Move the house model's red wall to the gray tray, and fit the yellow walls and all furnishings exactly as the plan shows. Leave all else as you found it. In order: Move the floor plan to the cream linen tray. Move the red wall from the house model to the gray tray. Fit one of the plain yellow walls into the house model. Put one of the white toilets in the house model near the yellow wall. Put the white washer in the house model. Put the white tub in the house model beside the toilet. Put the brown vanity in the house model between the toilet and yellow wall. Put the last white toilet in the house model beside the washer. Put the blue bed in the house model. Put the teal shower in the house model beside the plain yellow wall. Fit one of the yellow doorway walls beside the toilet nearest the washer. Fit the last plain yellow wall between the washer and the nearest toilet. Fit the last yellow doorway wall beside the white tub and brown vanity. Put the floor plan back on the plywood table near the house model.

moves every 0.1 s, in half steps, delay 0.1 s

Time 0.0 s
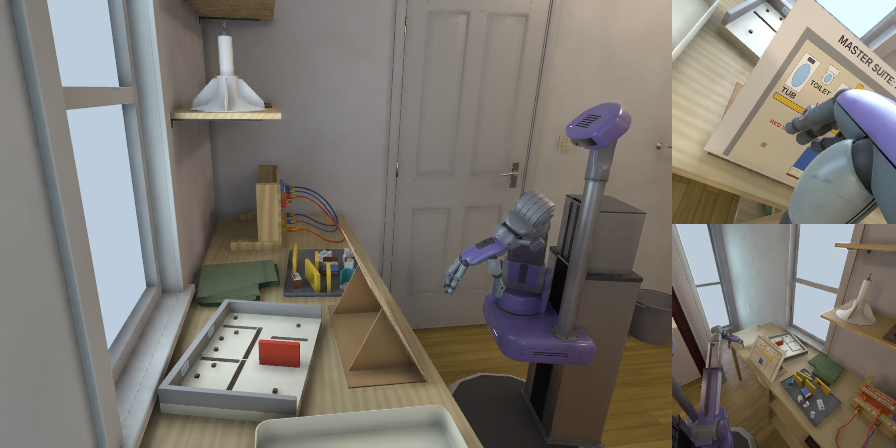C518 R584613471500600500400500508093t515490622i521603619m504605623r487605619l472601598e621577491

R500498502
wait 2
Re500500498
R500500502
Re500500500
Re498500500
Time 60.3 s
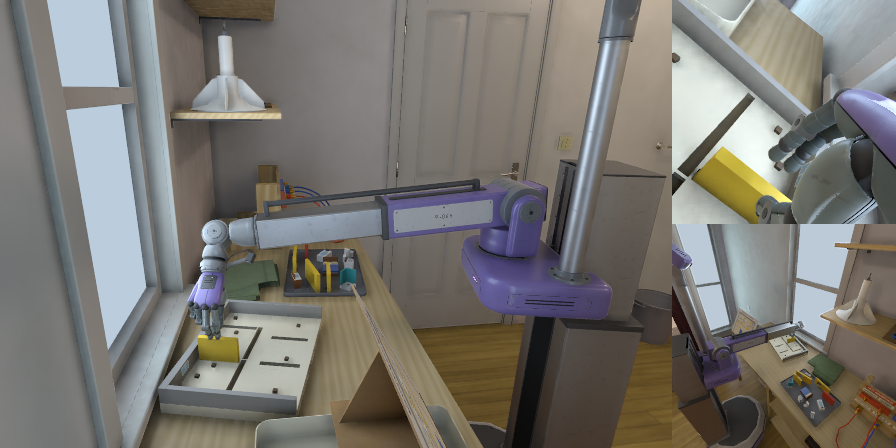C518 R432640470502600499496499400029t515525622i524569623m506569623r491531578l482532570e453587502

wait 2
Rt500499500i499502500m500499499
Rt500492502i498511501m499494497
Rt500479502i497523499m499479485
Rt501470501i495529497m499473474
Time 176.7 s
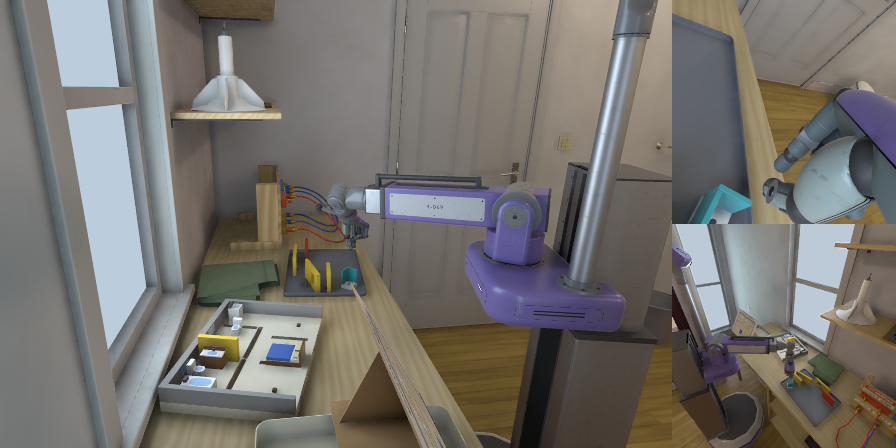C518 R517631590500600500553500585000t515540622i515565622m506537587r491532578l482532570e528579553

Ri500498500
Rt500499500i501496499
Ri501495499
Ri500498500
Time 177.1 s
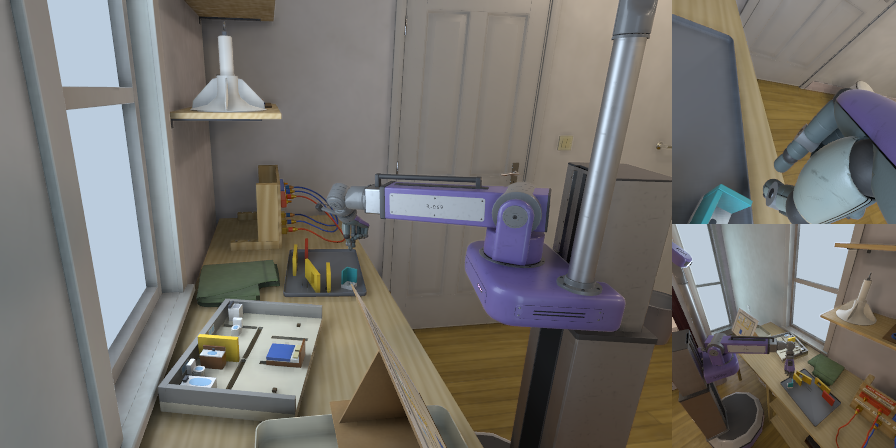C518 R517631590500600500553500585000t515539622i516561622m506537587r491532578l482532570e527579553

Ri499503501
Ri499503501
Ri500499500
Ri501496499
Ri501495499
hold
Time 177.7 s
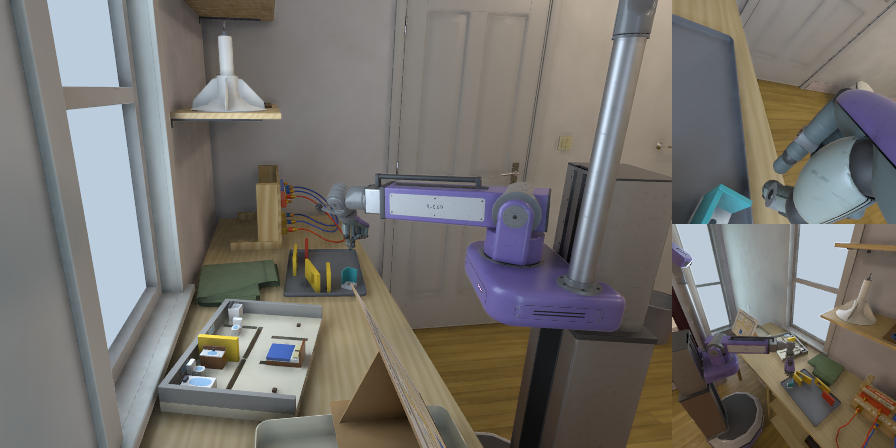C518 R517631590500600500553500585000t515539622i516559621m506537587r491532578l482532570e527579553

Ri499504501
hold
Ri499503501
Ri500498500
Ri501496499
Ri501495499
hold
Ri499504501
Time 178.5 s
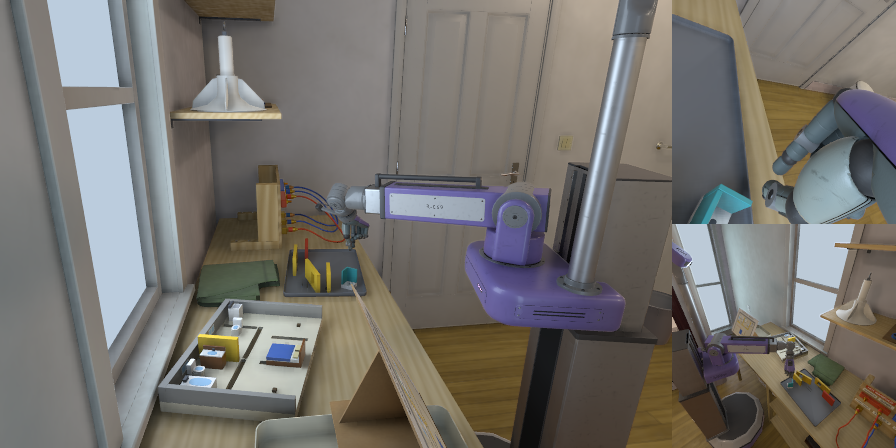C518 R517631590500600500553500585000t515539622i517558621m506537587r491532578l482532570e527579553

hold
Ri499503501
Ri501497499
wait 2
Ri499505501
Ri499507501
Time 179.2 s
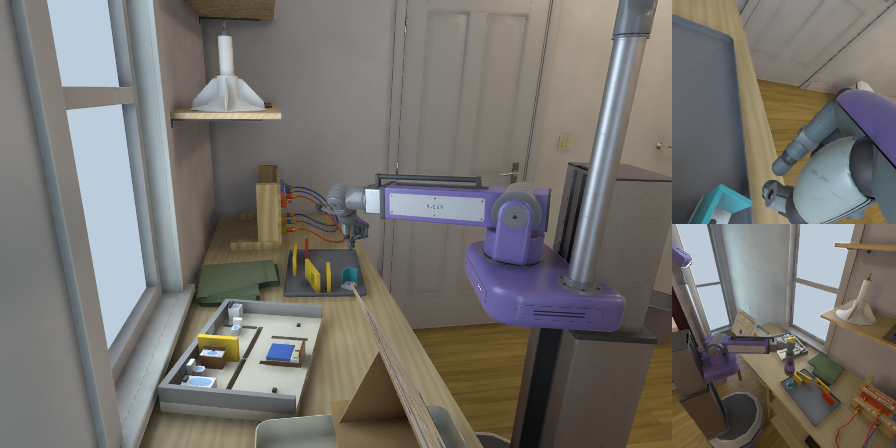C518 R517631590500600500553500585000t515539622i517559621m506537587r491532578l482532570e527579553

Ri499505501
hold
Ri499501500
Ri499500500
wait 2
Ri500499500
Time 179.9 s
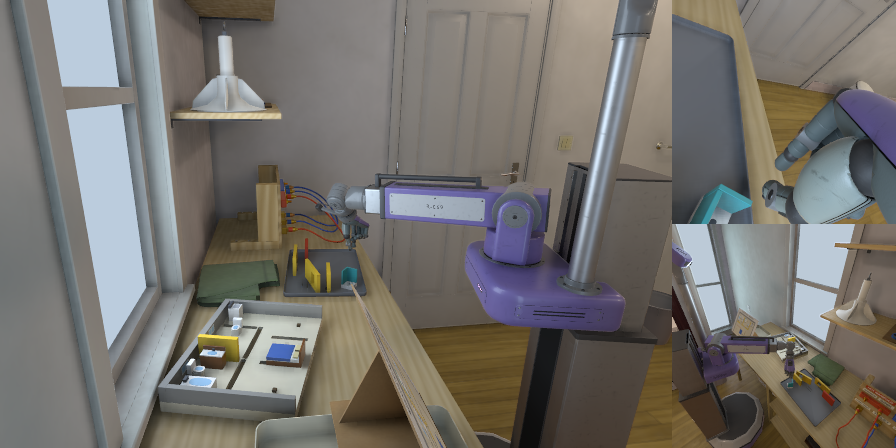C518 R517631590500600500553500585000t515539622i515565623m506537587r491532578l482532570e527579553

hold
Ri500498500
Ri501497500
Ri501496499
Ri501495499
hold
Ri499504501
Ri499505501
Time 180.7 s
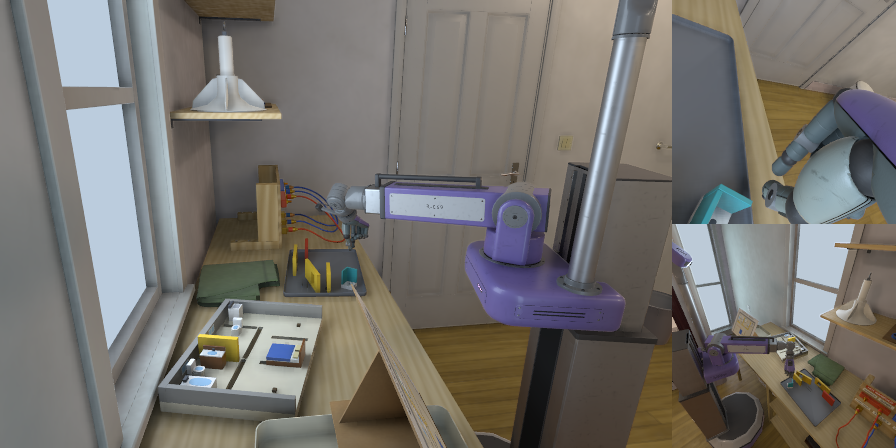C518 R517631590500600500553500585000t515539622i516560622m506537587r491532578l482532570e527579553

Ri499503501
Ri500498500
Ri501496499
Ri501495499
hold
Ri499504501
hold
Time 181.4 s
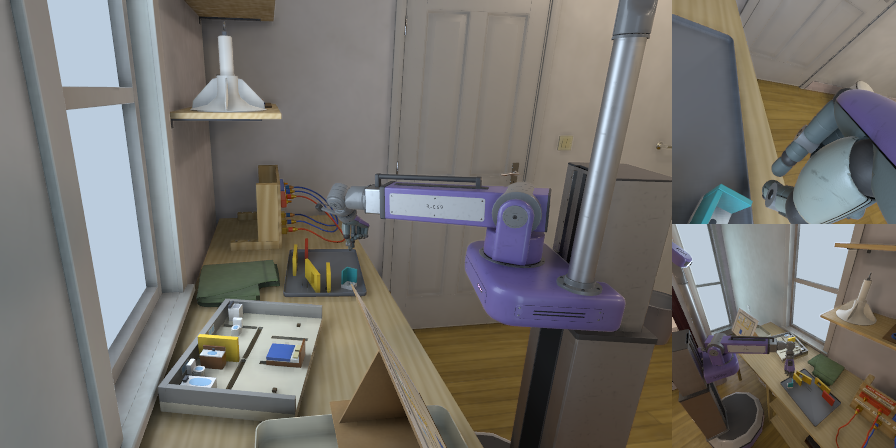C518 R517631590500600500553500585000t515539622i516559622m506537587r491532578l482532570e527579553

Ri500502500
Ri501496499
Ri500497500
Ri499504501
Ri499505501
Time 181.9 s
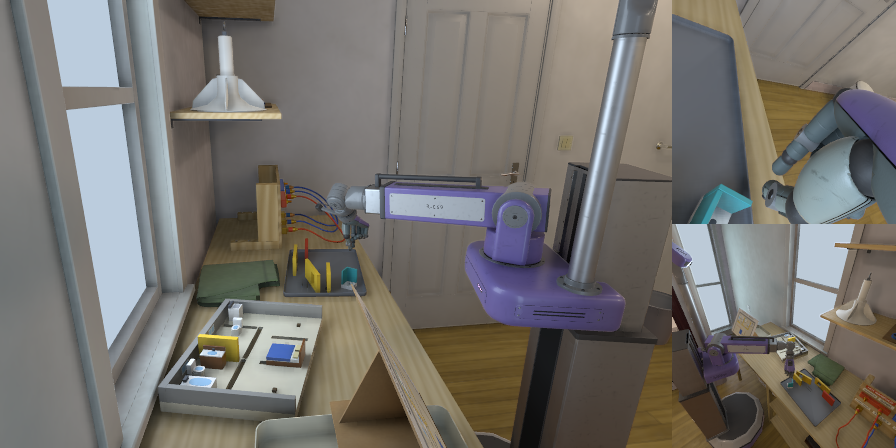C518 R517631590500600500553500585000t515539622i516559622m506537587r491532578l482532570e527579553

Rt500499500i500501500
Ri501496499
hold
Ri500502500
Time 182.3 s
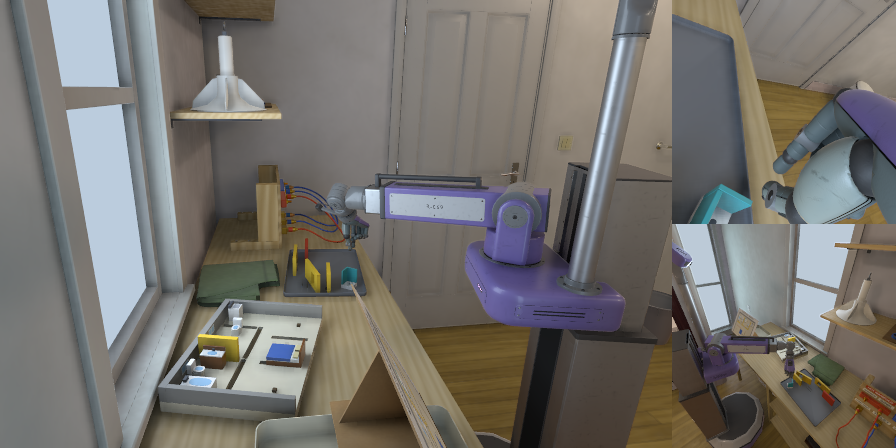C518 R517631590500600500553500585000t515538622i516559622m506537587r491532578l482532570e527579553

Ri499505501
Ri499505501
Ri499503501
Ri499500500
Ri500499500
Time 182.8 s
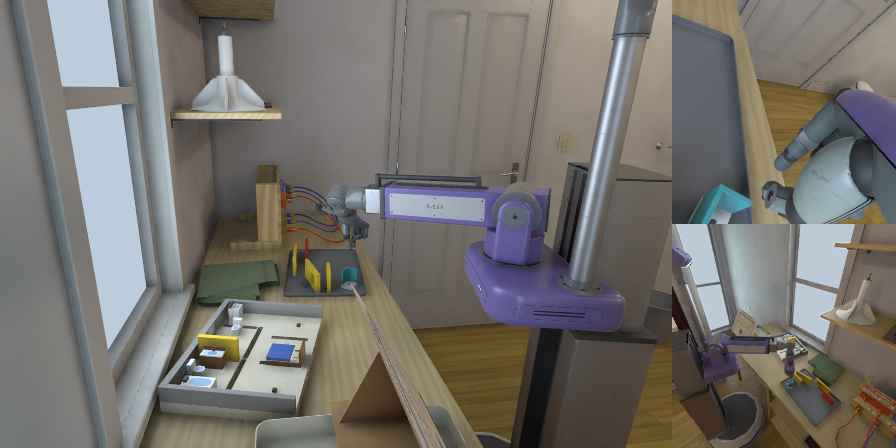C518 R517631590500600500553500585000t515538622i515564623m506537587r491532578l482532570e527579553

Ri501496500
Ri501496499
Ri501495499
hold
Ri499504501
hold
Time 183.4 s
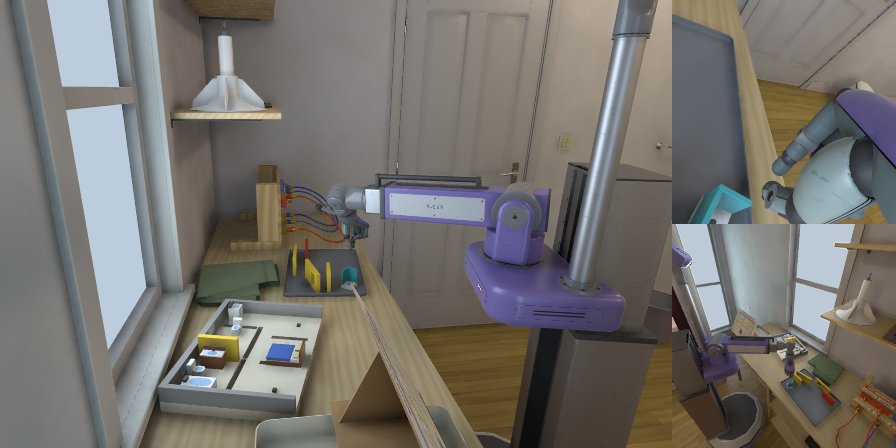C518 R517631590500600500553500585000t515538622i516560622m506537587r491532578l482532570e527579553

Ri499503501
Ri500498500
Ri501496499
Ri501495499
hold
Ri499504501
hold
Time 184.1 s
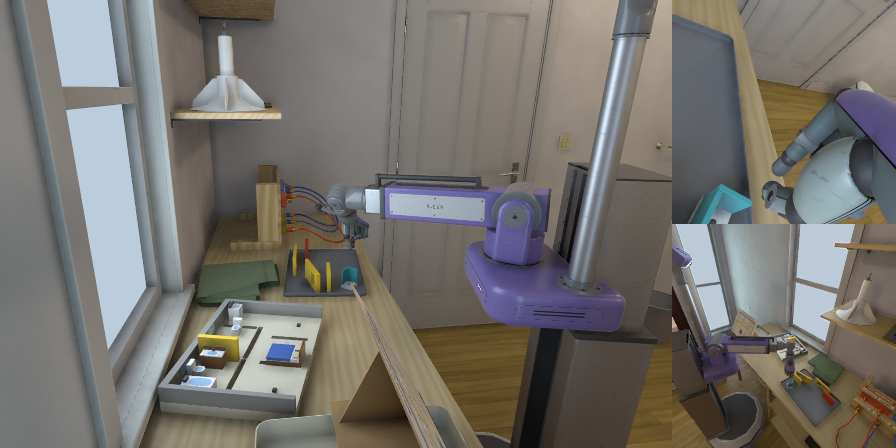C518 R517631590500600500553500585000t515538622i516559622m506537587r491532578l482532570e527579553

Ri499503501
Ri500497499
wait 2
Ri499504501
Ri499506501
Ri499504501
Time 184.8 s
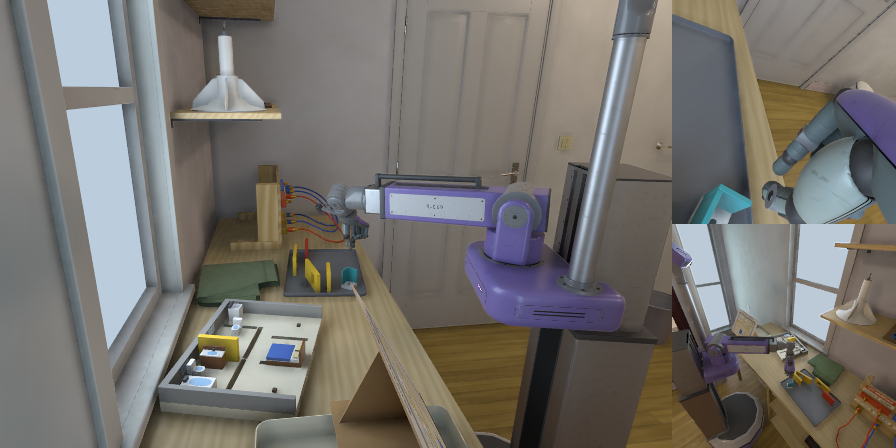C518 R517631590500600500553500585000t515538622i516563622m506537587r491532578l482532570e527579553

Ri500501500
hold
Ri500499500
Ri500501500
hold
Ri500498500
Ri501496499
Ri501495499
hold
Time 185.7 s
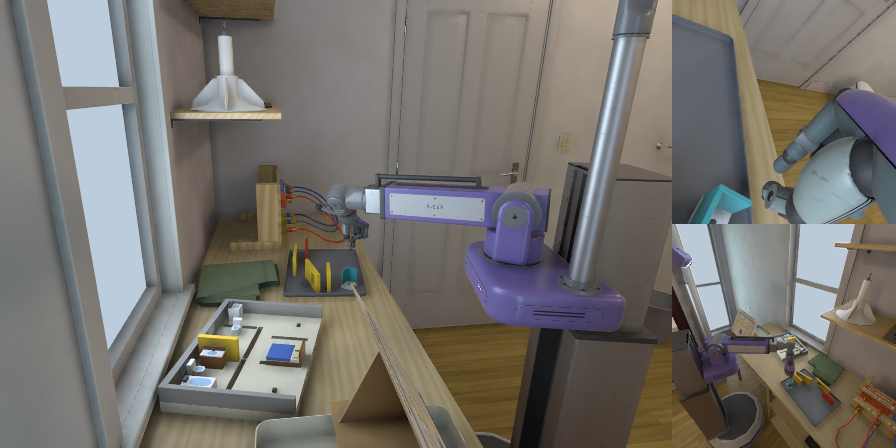C518 R517631590500600500553500585000t515538622i516560622m506537587r491532578l482532570e527579553

Ri499504501
hold
Ri499503501
Ri500498500
Ri501496499
Ri501495499
hold
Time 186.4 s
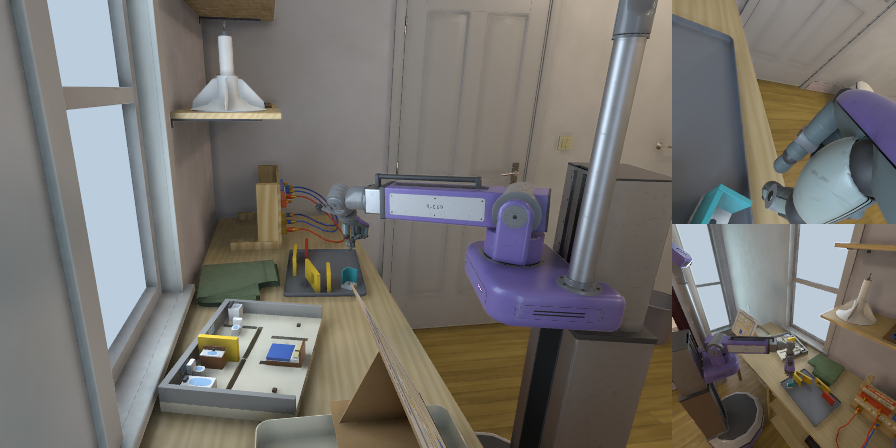C518 R517631590500600500553500585000t515538622i516559621m506537587r491532578l482532570e527579553

Ri499504501
hold
Ri499503501
Ri500498500
Ri501496499
Ri501495499
hold
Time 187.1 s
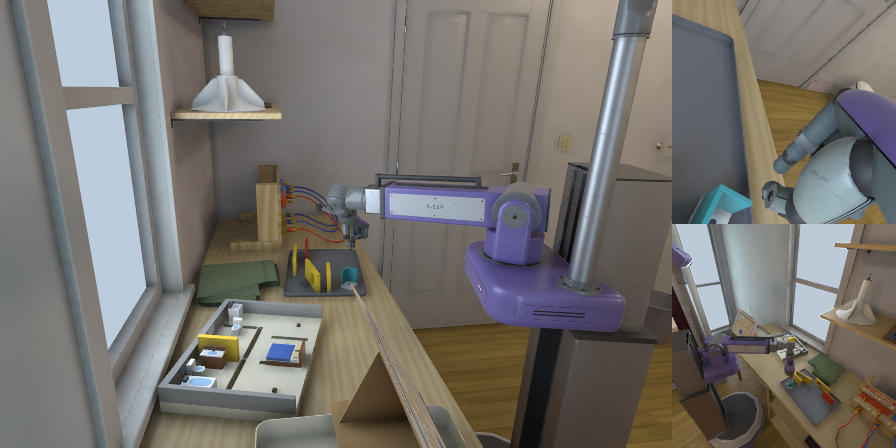C518 R517631590500600500553500585000t515538622i517559621m506537587r491532578l482532570e527579553

Ri499504501
hold
Ri500501500
Ri501496499
Ri500497499
Ri499503501
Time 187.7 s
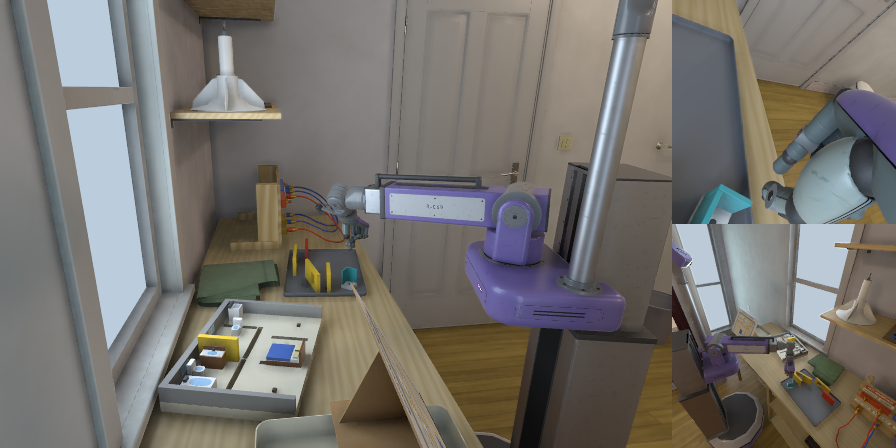C518 R517631590500600500553500585000t515538622i516559621m506537587r491532578l482532570e527579553

Ri499506501
hold
Ri500499500
Ri501496499
Ri501495499
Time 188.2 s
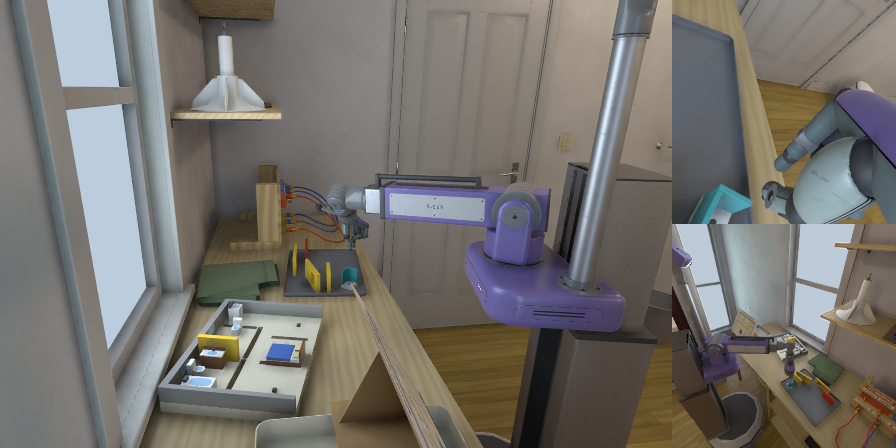C518 R517631590500600500553500585000t515538622i516563622m506537587r491532578l482532570e527579553

hold
Ri499504501
hold
R502512502498498500500t500493500
R503538506500494500500
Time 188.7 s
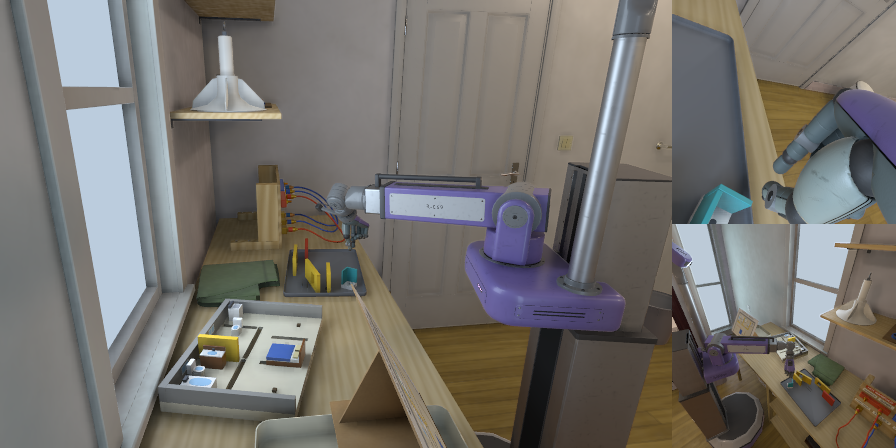C518 R517632590500600500553500585000t515537622i516564622m506537587r491532578l482532570e528579553

R503556508500490500500
R503558508500488500500
R505544505
R502522502500496500500
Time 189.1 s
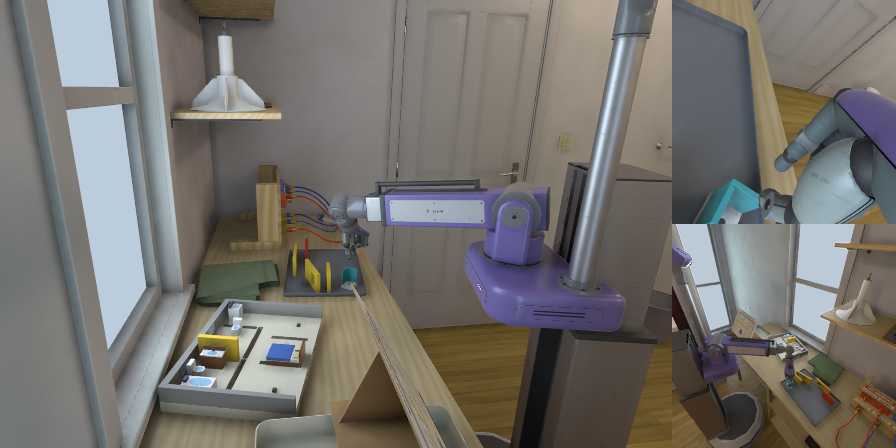C518 R517643591500600500547500588005t515531622i515564622m506537587r491532578l482532570e529588554

hold
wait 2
R502498500
hold
R502498502
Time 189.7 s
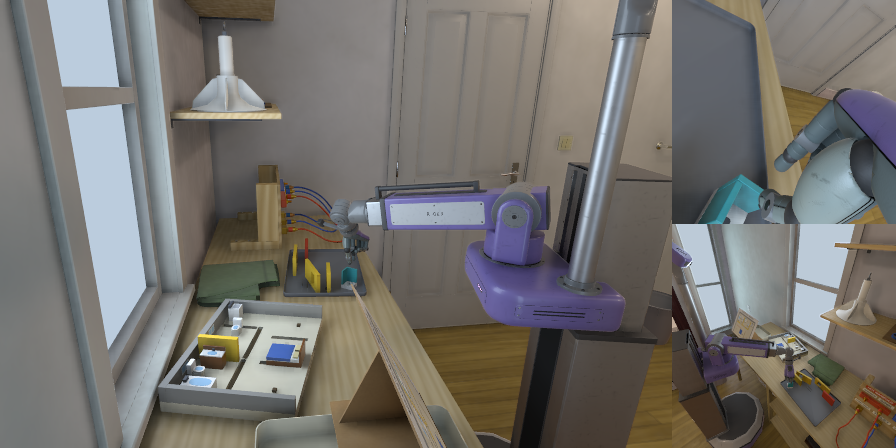C518 R518643591500600500546500589005t515531622i515564622m506537587r491532578l482532570e530589554

R502498502
hold
hold
R500522500
R500546500
